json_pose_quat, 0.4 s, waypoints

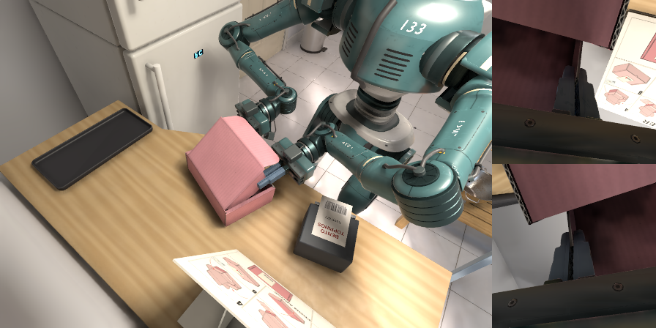R 459 -132 112, 97 -8 -22, 10 99 6, 2. L 463 55 112, 98 0 -22, -1 100 -5, 2. Base. Camera 728 333 647, -39 -50 -78, -83 56 6
{"right": {"position": [0.459, -0.132, 0.112], "rotation": [0.626, 0.057, 0.778, -0.006], "gripper": 0.002}, "left": {"position": [0.463, 0.055, 0.112], "rotation": [0.625, -0.019, 0.780, -0.016], "gripper": 0.002}, "base": [0.000, 0.000, 0.000]}

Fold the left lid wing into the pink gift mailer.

{"right": {"position": [0.453, -0.130, 0.096], "rotation": [0.677, 0.008, 0.736, -0.013], "gripper": 0.000}, "left": {"position": [0.455, 0.055, 0.094], "rotation": [0.674, 0.022, 0.738, -0.008], "gripper": 0.000}}
